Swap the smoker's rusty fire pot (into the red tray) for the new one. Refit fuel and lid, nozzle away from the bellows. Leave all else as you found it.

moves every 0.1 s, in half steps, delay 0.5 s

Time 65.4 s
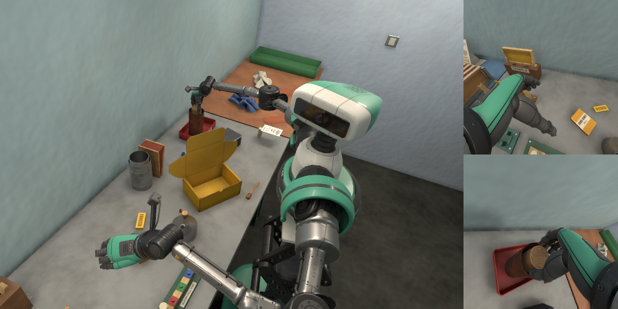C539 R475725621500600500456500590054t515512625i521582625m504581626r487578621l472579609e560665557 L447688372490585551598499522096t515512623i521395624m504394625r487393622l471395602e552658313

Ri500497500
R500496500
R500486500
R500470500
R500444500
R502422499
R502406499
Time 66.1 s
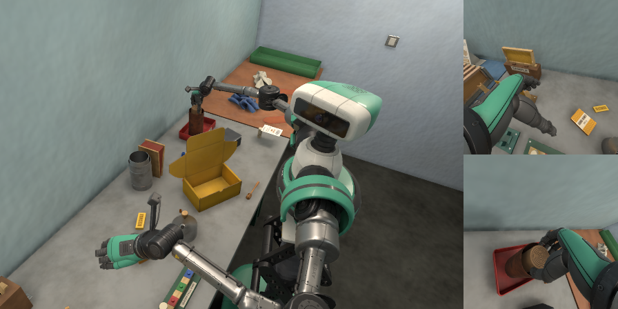C539 R475725621500600500456500590051t515514624i521581625m504581625r487575621l472577609e560665557 L447688372490585551598499522096t515512623i521395624m504394625r487393622l471395602e552658313

R502402499
R499400498
R499402498
R497404495
R493408485499498498500
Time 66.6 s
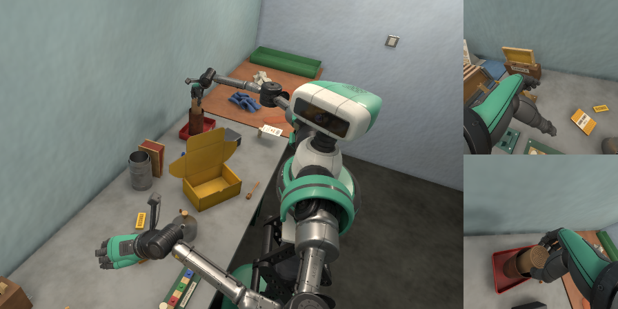C539 R475712621500600500456500590051t515514624i521581625m504581625r487575621l472577609e561661558 L447688372490586551598499522096t515512623i521395624m504394625r487393622l471395602e552658313

R477430456501492497500
R463458425502486499500
R453484405500482500500
R449496400500480500500
R448502398500480500500
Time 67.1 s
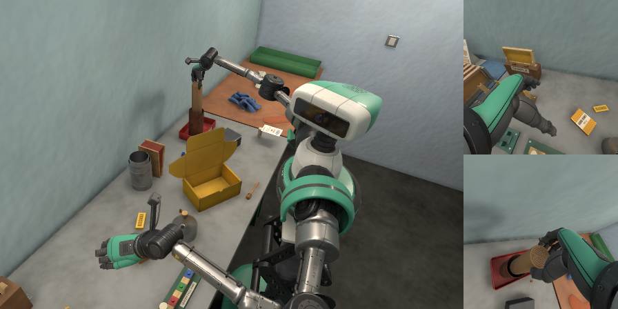C539 R475687620500600500456500590051t515514624i521581625m504581625r487575621l472577609e560653557 L447688372490586551598499522096t515512623i521395624m504394625r487393622l471395602e552658313

R447502397498480501500
R447500397498482501500
R448500398500482500500
R448500398500480500500
R450500397499480498500
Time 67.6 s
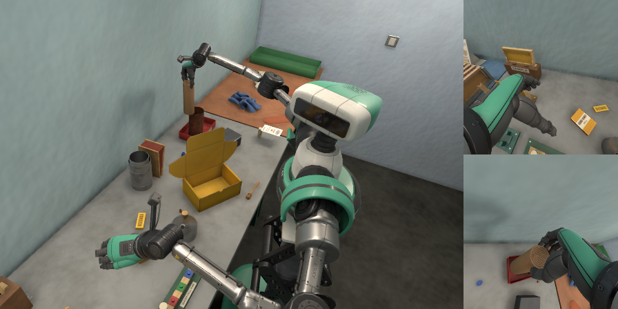C539 R464679599500600501444499583051t515514624i521581625m504581625r487575621l472577609e559650556 L447688372490586551598499522096t515512623i521395624m504394625r487393622l471395602e552658313

R450498397500482500500
R448500398498482501500
R448500398498480501500
R448500398500480500500
R449500400500482500500
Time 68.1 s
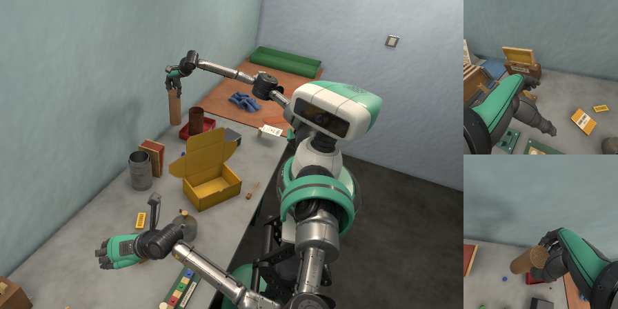C539 R450679573500600501430500572051t515514624i521581625m504581625r487575621l472577609e552650552 L447688372490586551598499522096t515512623i521395624m504394625r487393622l471395602e551658313

R448500398500482500500
R448500398500482500500
R451500399501480502500
R454500407499482503500
R459500417498484501500
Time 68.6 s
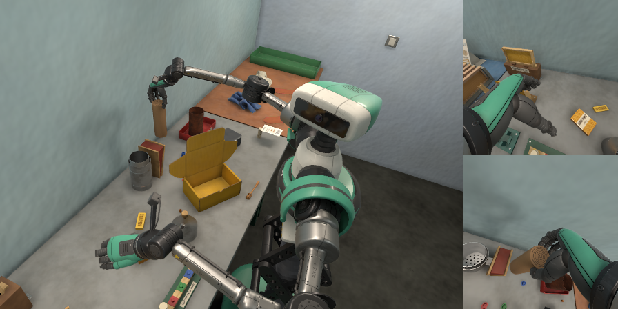C539 R436680546500600500419500559051t515514624i521581625m504581625r487575621l472577609e541649543 L447688372490586551598499522096t515512623i521395624m504394625r487393622l471395602e551658313

R469500439500490500500
R480498461501494502500
R490498483501496502500
hold
hold
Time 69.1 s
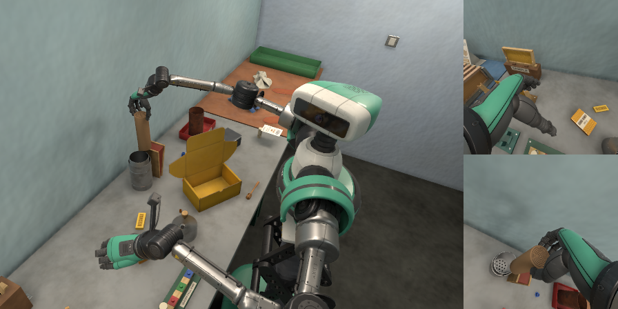C539 R423680520500600500410500544051t515514624i521581625m504581625r487575621l472577609e529648526 L447689372490586551598499522096t515512623i521395624m504394625r487393622l471395602e551658313

hold
hold
hold
R503510501499500503500
R505524502498500505500
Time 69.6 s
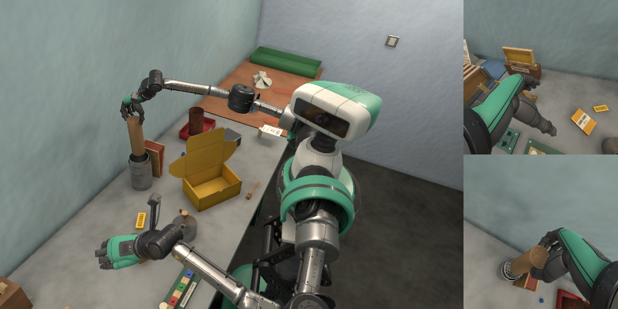C539 R420680513500600500408500540051t515514624i521581625m504581625r487575621l472577609e525647516 L447689372490585551598499522096t515512623i521395624m504394625r487393622l471395602e551658313

R506544504497502504500
R504560503
R500568500
R499572498
R501572497
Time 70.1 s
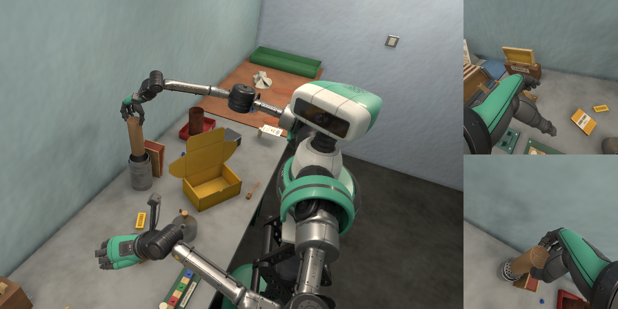C539 R420682513499600500408499540051t515514624i521581625m504581625r487575621l472577609e526648518 L447689372490585551598499522096t515512623i521395624m504394625r487393622l471395602e552658313

R502572499
R501572502
R501572502
R501570502
R500566500
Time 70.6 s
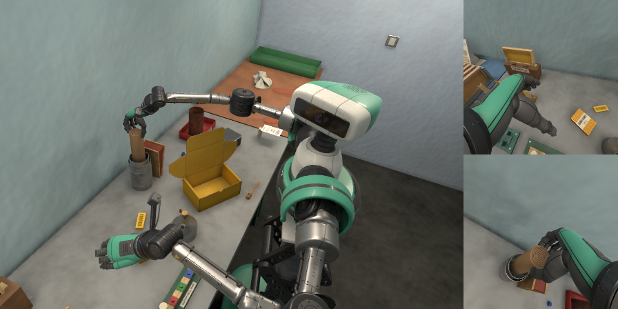C539 R420698513498600499409498541051t515514624i521581625m504581625r487575621l472577609e527655523 L447689372490585551598499522096t515512623i521395624m504394625r487393622l471395602e552658313

R500552500
R500534500
R500522500
R502518499
R502510499
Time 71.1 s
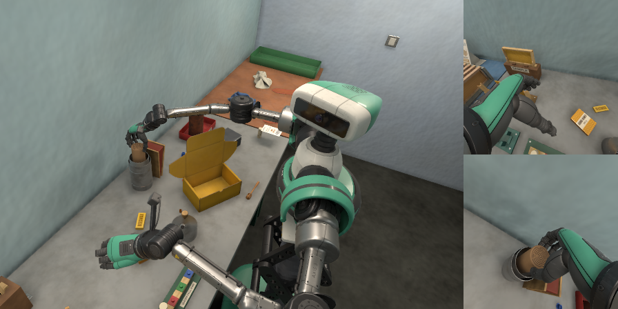C539 R420717513498600499409499541051t515514624i521581625m504581625r487575621l472577609e527663523 L447688372490585551598499522096t515512623i521395624m504394625r487393622l471395602e552658313

R500502500
hold
hold
R501502502
R501504502
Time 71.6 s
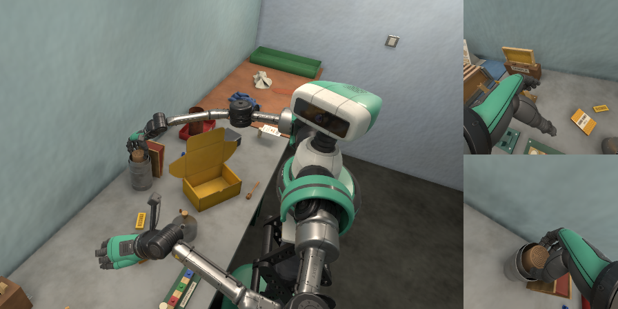C539 R420725513498600499409498540051t515514624i521581625m504581625r487575621l472577609e527667522 L447688372490585551598499522096t515512623i521395624m504394625r487393622l471395602e552658313

hold
hold
hold
hold
hold
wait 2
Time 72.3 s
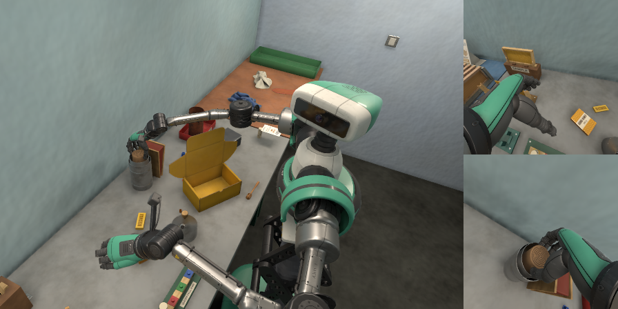C539 R420726513497600499409498540051t515514624i521581625m504581625r487575621l472577609e527668522 L447688372490585551598499522096t515512623i521395624m504394625r487393622l471395602e552658313

hold
hold
hold
hold
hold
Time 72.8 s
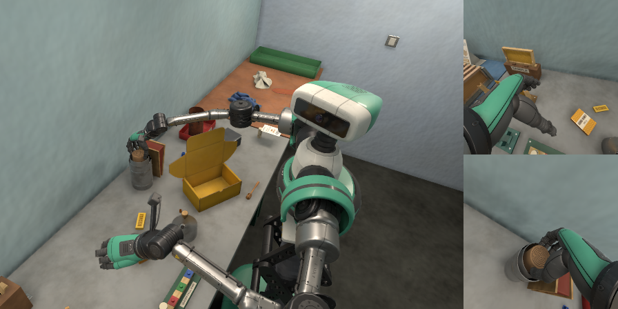C539 R420726513497600499409498541051t515514624i521581625m504581625r487575621l472577609e527668522 L447688372490585551598499522096t515512623i521395624m504394625r487393622l471395602e551658313

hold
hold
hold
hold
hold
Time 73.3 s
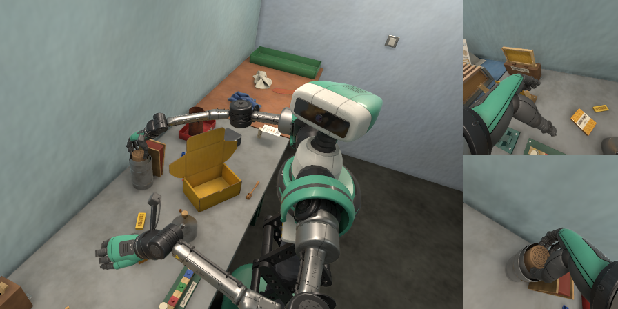C539 R420726513497600499409498541051t515514624i521581625m504581625r487575621l472577609e527668522 L447688372490585551598499522096t515512623i521395624m504394625r487393622l471395602e552658313

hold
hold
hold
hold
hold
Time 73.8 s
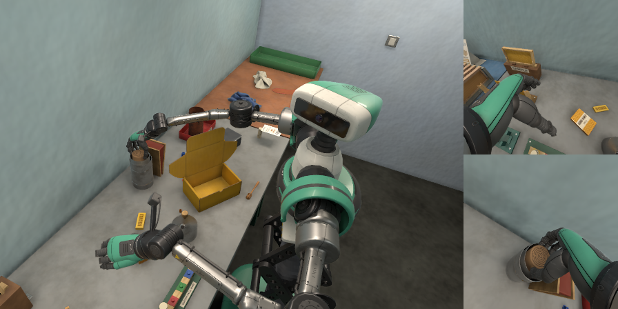C539 R420726513497600499409498541051t515514624i521581625m504581625r487575621l472577609e527668522 L447688372490585551598499522096t515512623i521395624m504394625r487393622l471395602e552658313

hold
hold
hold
R499500498t500504500i500498500m501498500
R499496498t500501500i500499500m500499500
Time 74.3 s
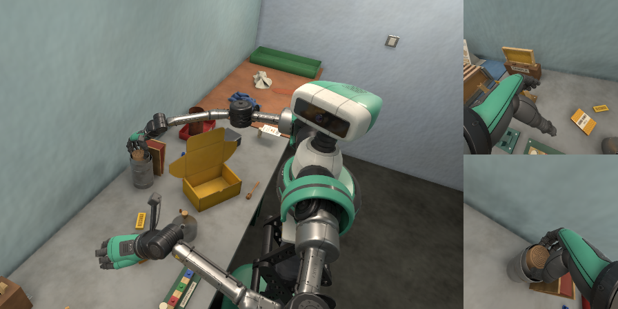C539 R420726513497600499409498541051t515514624i521581625m504581625r487575621l472577609e527668522 L447688372490585551598499522096t515512623i521395624m504394625r487393622l471395602e552658313

R499486498t500499500i500501500m500501500r500501500l500501500
R501470497t500499500i500502500m500502500r500502500l500502500
R504442494t500498500i500503500m500502500r500503500l500503500
R509424482500498500500t500497500i500503500m500503500r500503500l500503500
R523434450500494500500t500492500i500507500m500507500r500511500l500510500
R535458420500490500500t500490500i500509500m500509500r500515500l501512499
R543480403501488497500i500506500r500512500l501508499
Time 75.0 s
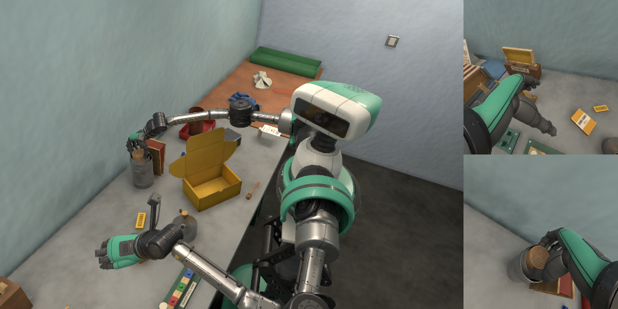C539 R420724513498600499409498540054t515513624i521582625m504582625r487575621l472578609e527667522 L447689372490585551598499522096t515512623i521395624m504394625r487393622l471395602e552659313

R544492400501486497500
R549502398501486497500l500502500
R556508401499488498500l499502499
R563512407499488498500
R570516414499486498500
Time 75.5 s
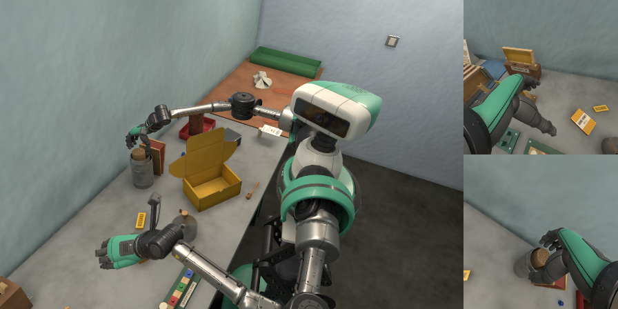C539 R426710501497600499407498536072t514504624i521592625m504591625r487590621l473591608e529661526 L447688372490585551598499522096t515512623i521395624m504394625r487393622l471395602e552658313

R578522422501486497500
R582526429501486497500
R587530435499488498500
R589534441499488498500
R589540445501486497500
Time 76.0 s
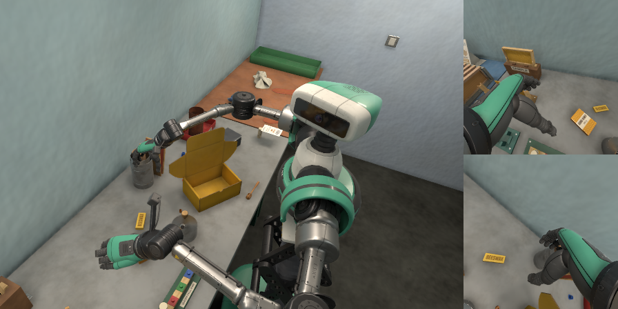C539 R440711475498600499403499525076t514501624i521592625m504592625r487593621l473591609e529661527 L447689372490585551598499522096t515512623i521395624m504394625r487393622l471395602e551659313

R586546449501484497500
R576554456502486499500
R561558465500490500500
R538548478499494498500
R517534490499496498500
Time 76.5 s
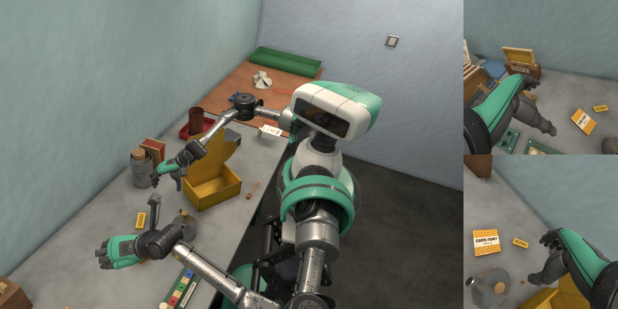C539 R462719458499600500401499513076t514501624i521592625m504592625r487593621l473591609e530663529 L447688372490585551598499522096t515512623i521395624m504394625r487393622l471395602e551659313

R503516496
R500506500
hold
hold
hold
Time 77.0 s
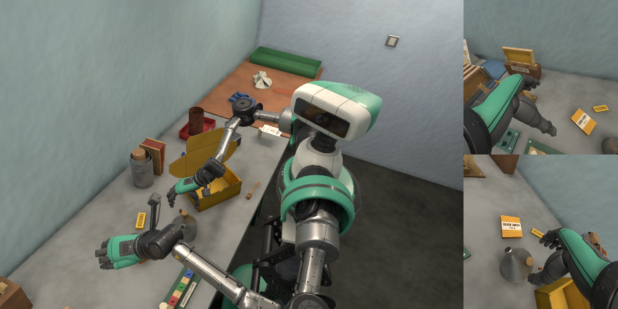C539 R478732449500600500400500504076t515501624i521592625m504592625r487593621l473590609e531669528 L447688372490585551598499522096t515512623i521395624m504394625r487393622l471395602e551659313

R502510504t500504500i500497500m500497500r500497500l500498501
R503524505t500510500i500491500m500492500r500491500l500492501
R503536505t500513500i500488500m500488500r500487500l500489500
R500538504t500512500i500488500m500488500r500488500l500491499
R501536502t500511500i500488500m500488500r500488500l499491499
R500528500t500510500i500488500m500488500r500488500l500489500
R500516500t500509500i500488500m500488500r500488500l500488500
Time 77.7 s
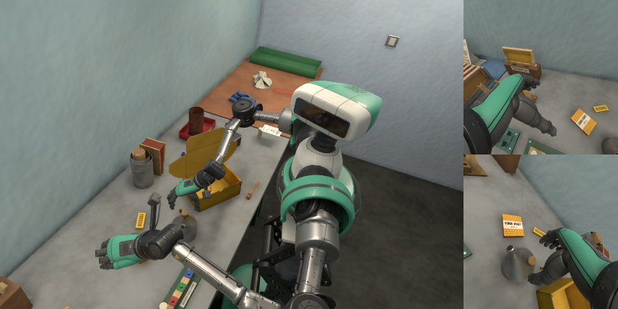C539 R478734449500600500400500503074t515502624i521592625m504592625r487592621l473590609e531671528 L447688372490585551598499522096t515512623i521395624m504394625r487393622l471395602e552658313

Rt500509500i500488500m500487500r500488500l500488500
Rt500510500i500489500m500489500r500490500l500495500
Rt500510500i500499500m500494500r500495500l500496500
Rt501503499i500496499m500499499r500495500l500496500
Rt502512496i499491497m500498498
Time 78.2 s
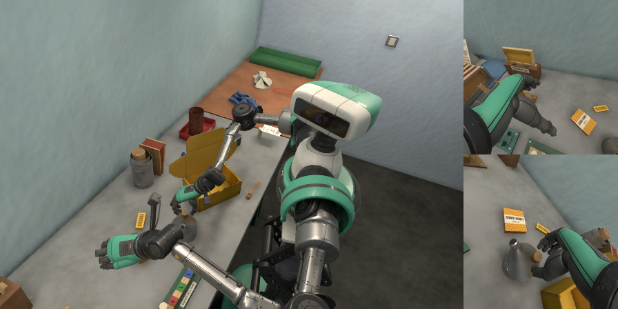C539 R478743449500600500400500503037t515520624i521572625m504573626r487572621l472572609e532675528 L447688372490585551598499522096t515512623i521395624m504394625r487393622l471395602e552658313

R500502500t502515495i499487496m500496498
Rt502515495i499489496
Rt502517495i500486496m500495498r500497500l500497500
hold
hold
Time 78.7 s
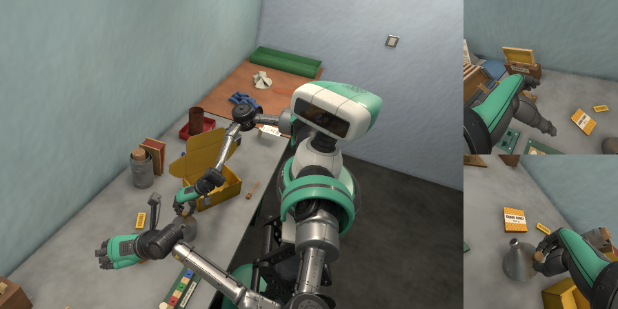C539 R478743449500600500400500503019t514528625i521564626m504561626r487559622l472560609e532675527 L447688372490585551598499522096t515512623i521395624m504394625r487393622l471395602e552658313

R500486500
R500468500
R500440500
R498418501
R495404503t503520494i498486495m501496499
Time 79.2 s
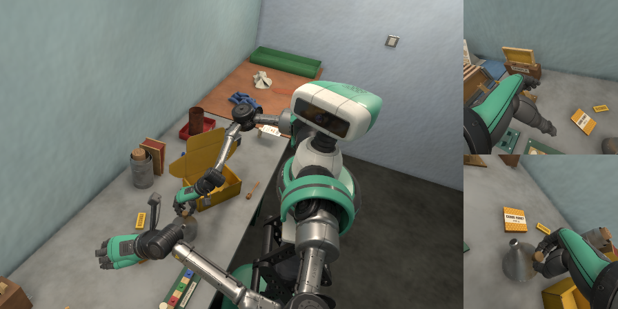C539 R478744449500600500400500503017t514529624i522562626m504559625r487554622l472556609e532675527 L447688372490585551598499522096t515512623i521395624m504394625r487393622l471395602e552658313

R485402507t504522493i498484495e500464509
R472404515t504524492i498483494m501495499e500462509
R457410522500502500500m500494498e498458505
R440418532500508500500e498466501
R424424540500510500500t503523492e494470492
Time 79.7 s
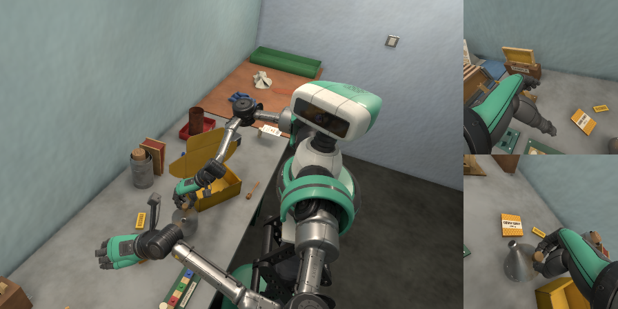C539 R478730450500600500400500504017t514529624i522562626m504559625r487553622l472555609e531670529 L447689372490585551598499522096t515512623i521395624m504394625r487393622l471395602e552658313

R413438545500510500500
R411450550500510500500t503522493m501495498
R411452559500512500500
R417460567500512500500
R424464579499510503500t503521493i500483494m500496498
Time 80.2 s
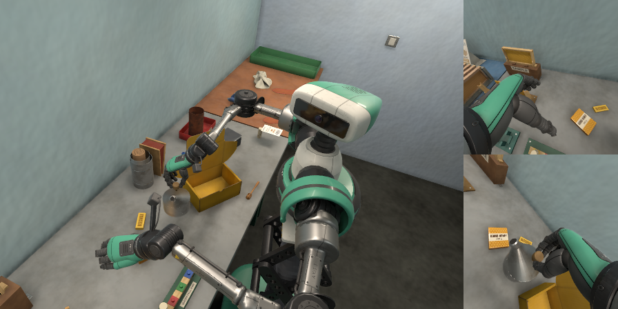C539 R467707455500600500400500507016t515529624i521563626m504559625r487553622l472555609e531660531 L447688372490585551598499522096t515512623i521395624m504394625r487393622l471395602e551659313

R437470591499510503500
R448478601501512502500
R459482607501512502500
R471488613501512502500
R480494613501512502500
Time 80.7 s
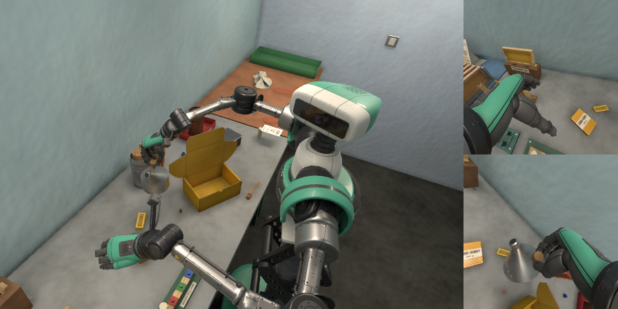C539 R444695471501600500401501517016t515529624i521563626m504559626r487553622l472555609e529654527 L447689372490585551598499522096t515512623i521395624m504394625r487393622l471395602e551659313

R485498615500512500500
R490498615500510500500
R492498610501510502500
R492500596501508502500
R495500571500506500500
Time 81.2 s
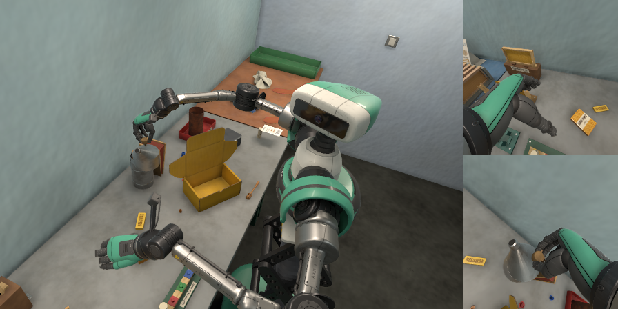C539 R433690498500600500404500527016t515529624i522563626m504559625r487553622l472555609e531653531 L447689372490585551598499522096t515512623i521395624m504394625r487393622l471395602e551659313

R498500543500504500500
R499498521
hold
hold
hold
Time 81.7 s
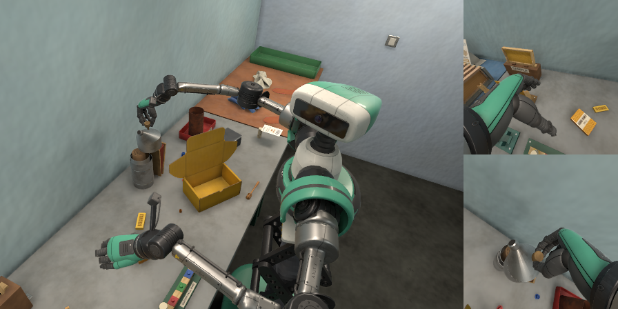C539 R430690526500600500406500535016t515529624i522563626m504559625r487553622l472555609e535653537 L447688373490585551598499522096t515512623i521395624m504394625r487393622l471395602e551659313

R494498492499502503500
R485500483497504504500
R474502468494506505500
R468504460492506506500
R472512463494506505500
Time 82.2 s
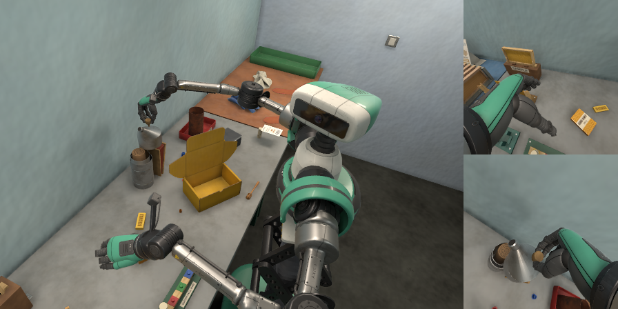C539 R430690530500600500407500536016t515529624i522563626m504559625r487553622l472555609e536653537 L447689372490585551598499522096t515512623i521395624m504394625r487393622l471395602e551659313

R479522474495504504500
R490532487
R498538496t504520493i498482493
R501544502
R501546502
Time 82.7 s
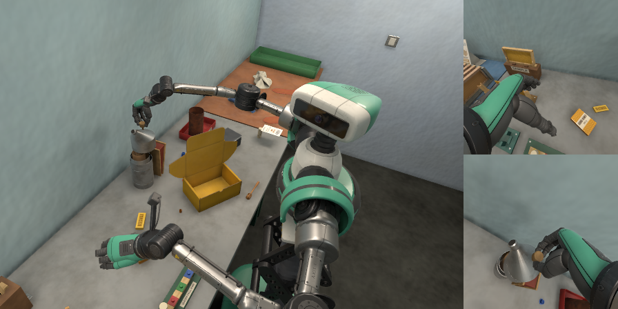C539 R424691523496600496408498540016t515529624i522563626m504559625r487553622l472555609e532654533 L447689372490586551598499522096t515512623i521395624m504394625r487393622l471395602e551659313

R500536500t504522493
R502526499
R502518499
R500514500500502500500
R500508500
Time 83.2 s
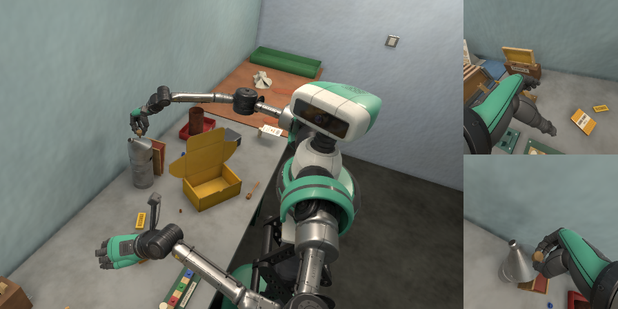C539 R422701521495600495409498541016t515529624i522562626m504559625r487553622l472555609e531657530 L447688373490585551598499522096t515512623i521395624m504394625r487393622l471395602e551659313

hold
hold
Rt504523492i498481493m501497499
hold
hold
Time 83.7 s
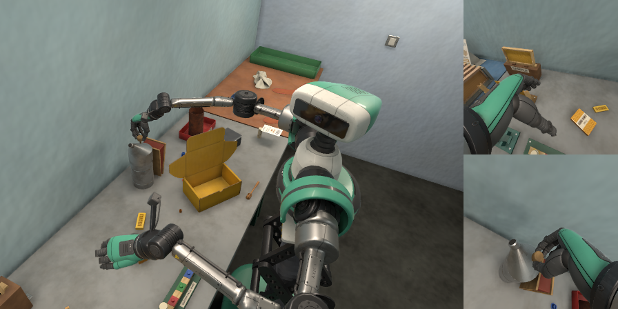C539 R422707520495600495409498542016t515529624i522562626m504559625r487553622l472555609e531660530 L447688372490585551598499522096t515512623i521395624m504394625r487393622l471395602e551659313

hold
hold
hold
R503504501
R503512501
R500516500
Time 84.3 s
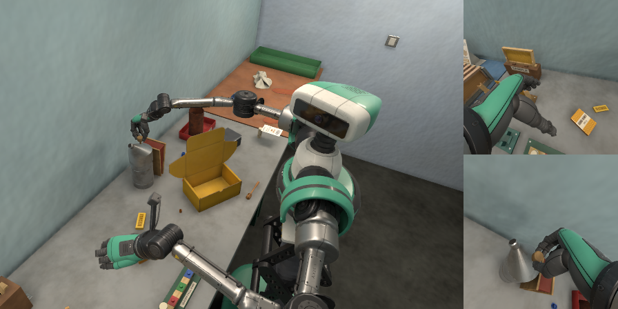C539 R422708520495600495409498542016t515529624i521563626m505559625r487553622l472555609e531661530 L447689372490585551598499522096t515512623i521395624m504394625r487393622l471395602e551659313

R501520502
R501522502
hold
R499520503
hold
R500518504
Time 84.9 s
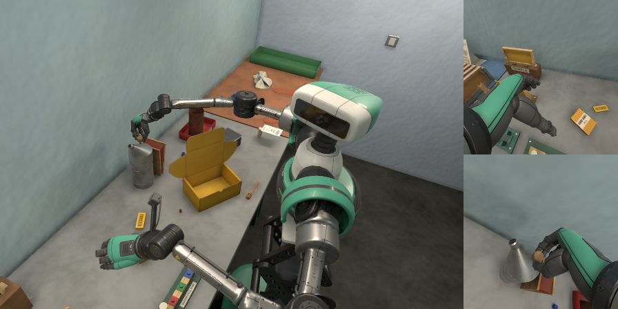C539 R422708520494600494409497542016t515529624i521563626m505559625r487553622l472555609e531661530 L447688372490585551598499522096t515512623i521395624m504394625r487393622l471395602e551659313

R500512504
R500506504
R499500503
R499494503
hold
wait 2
